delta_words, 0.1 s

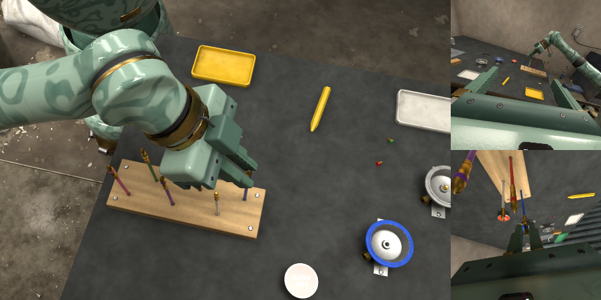R 26 486 181, 56 81 -14, 24 1 97, 14. L 151 386 624, -18 10 -98, -98 -6 18, 110. Camera 627, 0 92 40, 100 0 0

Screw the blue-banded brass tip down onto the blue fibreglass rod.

R right 1 down 1 near 3 ccw 28 L right 0
